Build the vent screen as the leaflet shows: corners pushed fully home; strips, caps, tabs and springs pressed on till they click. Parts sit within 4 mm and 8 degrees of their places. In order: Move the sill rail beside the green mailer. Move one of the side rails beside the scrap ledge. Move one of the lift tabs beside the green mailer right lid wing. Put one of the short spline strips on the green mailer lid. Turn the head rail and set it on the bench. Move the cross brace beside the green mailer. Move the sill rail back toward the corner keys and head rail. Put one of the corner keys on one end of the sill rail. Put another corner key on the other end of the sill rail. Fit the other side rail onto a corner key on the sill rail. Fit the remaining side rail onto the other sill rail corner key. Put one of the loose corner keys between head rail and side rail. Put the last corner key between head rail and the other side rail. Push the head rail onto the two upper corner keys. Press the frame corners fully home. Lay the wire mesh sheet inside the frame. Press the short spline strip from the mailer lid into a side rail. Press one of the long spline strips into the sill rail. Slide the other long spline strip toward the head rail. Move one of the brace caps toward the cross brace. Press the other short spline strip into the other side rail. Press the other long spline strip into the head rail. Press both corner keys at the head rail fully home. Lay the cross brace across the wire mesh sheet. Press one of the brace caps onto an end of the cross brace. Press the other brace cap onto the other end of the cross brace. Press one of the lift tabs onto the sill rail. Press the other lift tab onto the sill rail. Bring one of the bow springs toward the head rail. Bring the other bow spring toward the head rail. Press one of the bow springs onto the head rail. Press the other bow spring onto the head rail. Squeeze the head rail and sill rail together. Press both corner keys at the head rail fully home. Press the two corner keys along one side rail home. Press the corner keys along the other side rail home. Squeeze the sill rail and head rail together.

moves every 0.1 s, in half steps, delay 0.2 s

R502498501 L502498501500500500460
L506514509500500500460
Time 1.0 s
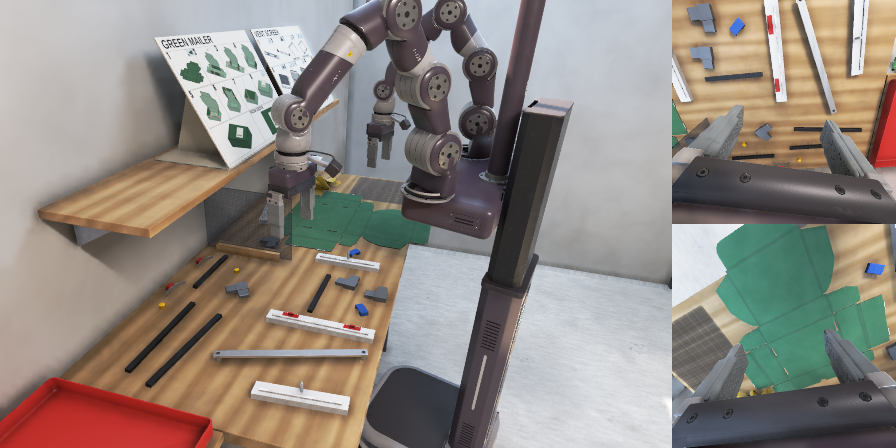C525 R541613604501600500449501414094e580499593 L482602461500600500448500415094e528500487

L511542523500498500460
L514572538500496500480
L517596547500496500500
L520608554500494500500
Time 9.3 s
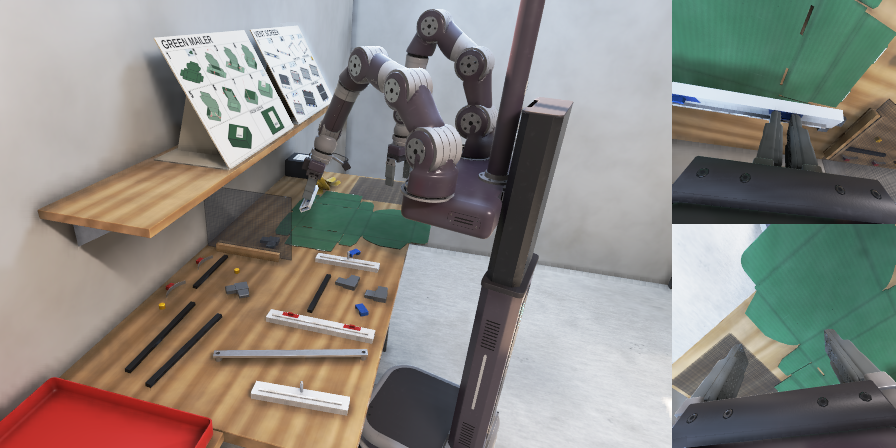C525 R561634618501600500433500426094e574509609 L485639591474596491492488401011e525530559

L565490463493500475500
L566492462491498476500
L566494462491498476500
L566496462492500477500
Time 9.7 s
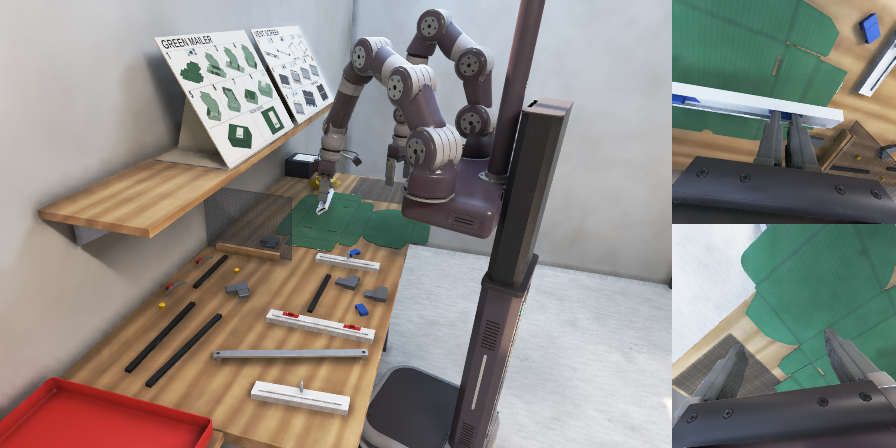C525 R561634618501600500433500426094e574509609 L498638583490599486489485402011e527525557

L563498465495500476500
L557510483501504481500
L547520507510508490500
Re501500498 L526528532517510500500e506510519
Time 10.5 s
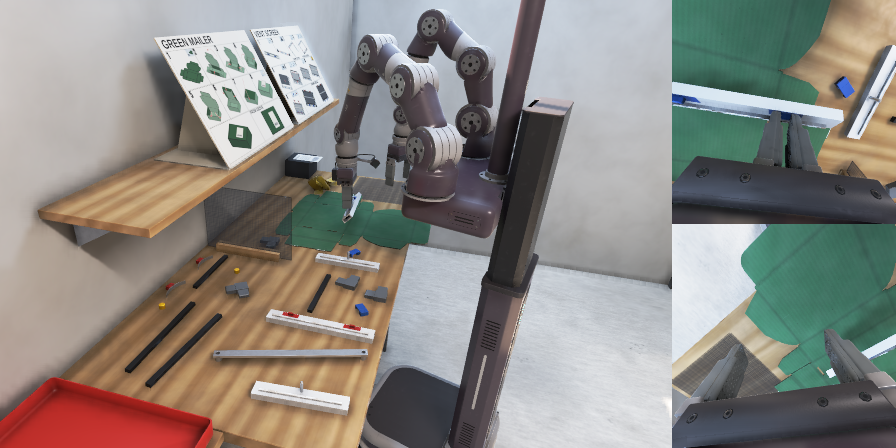C525 R561634618500600500433500426094e574509609 L515644584504600493480494402011e530526560

L512494551522516511500
L502484551524512511500
L493480550526506512500
L489480549526504512500
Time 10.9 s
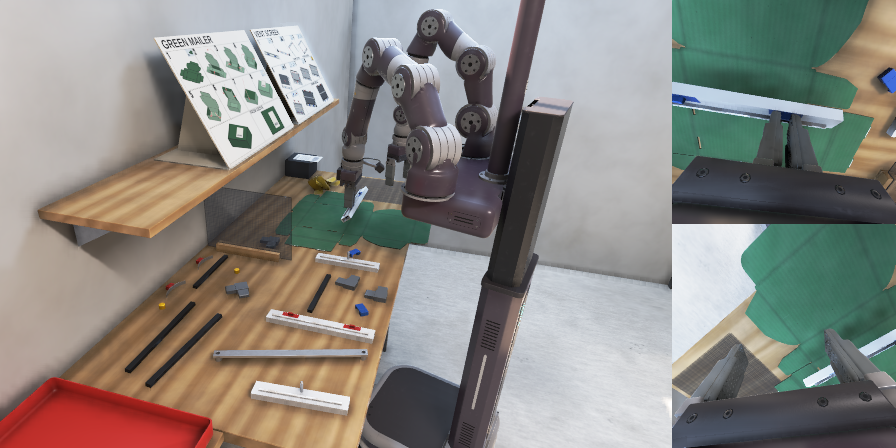C525 R561634618501600500433500426094e574509609 L518645595496600507468506405011e534526561

L489480549528504513500
L487480548528502513500
L487480548528502513500
L489478549526502512500
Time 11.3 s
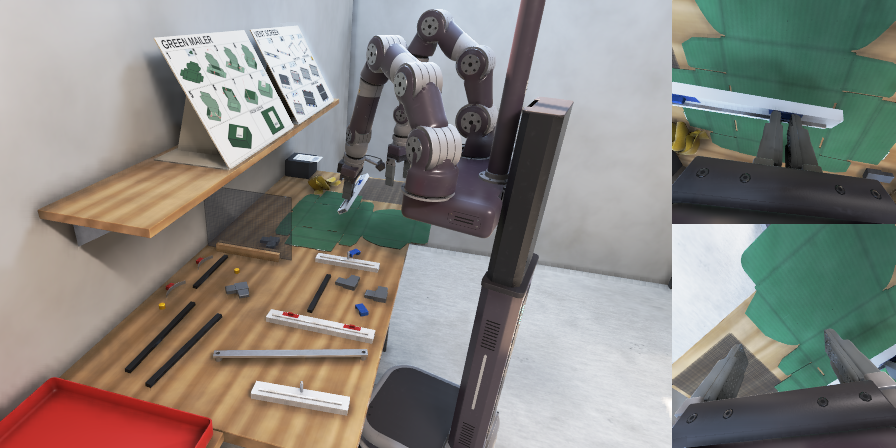C525 R561634618501600500433500426094e574509609 L515641606487595528464522409011e535525561

L489478549526502512500
L489478549528504513500
L490478547528504513500
L488478546526504512500
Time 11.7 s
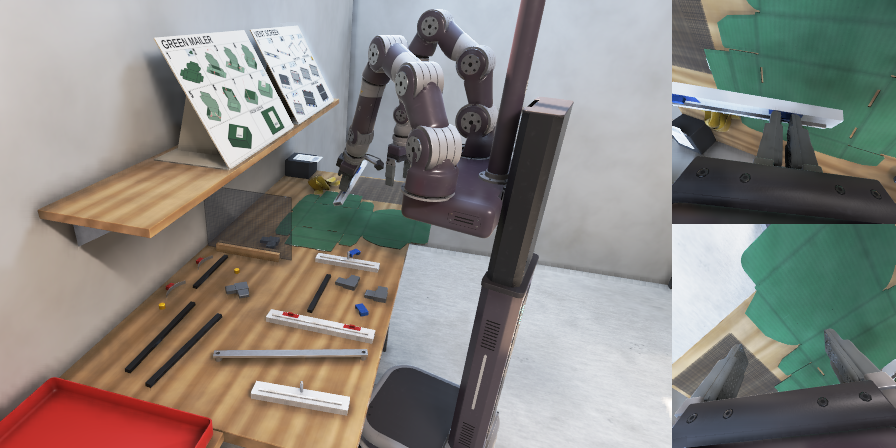C525 R561634618501600500433500426094e574509609 L512637616481588543461534414011e536526561

L488478546526502512500
L487478545528502513500
L489478539528502513500
L486484522521500515500
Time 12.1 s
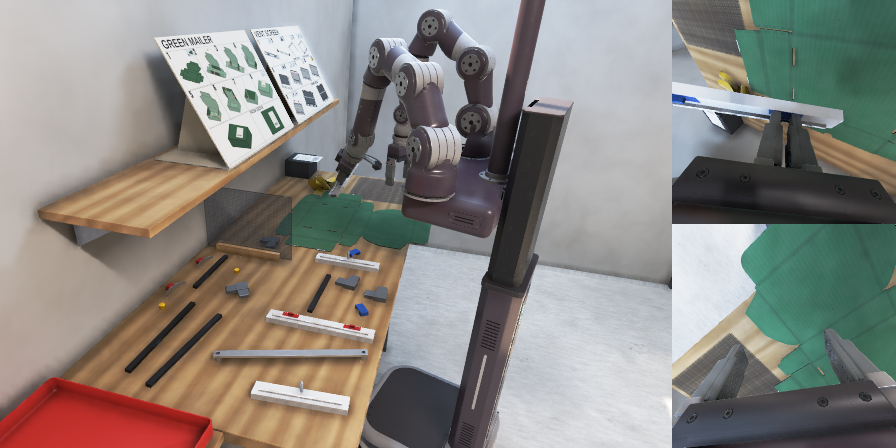C525 R561634618501600500433500426094e574509609 L510633626475576559455545423011e537528563

L485492497514496518500
L486504465502492514500
L491512441492488511500
L494518431484488508500
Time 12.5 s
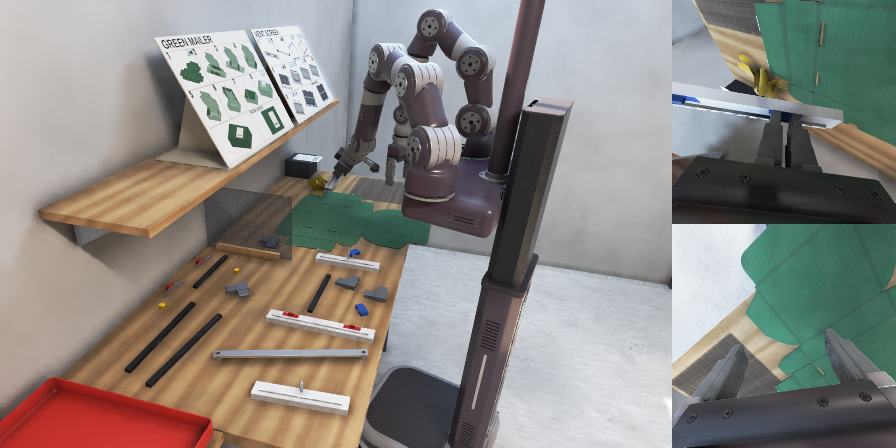C525 R561634618501600500433500426094e574509609 L506631629466565568451549429011e537530563

L495518429483488510500
L496520428482488507500
L496520428482488507500
L495520429482488507500
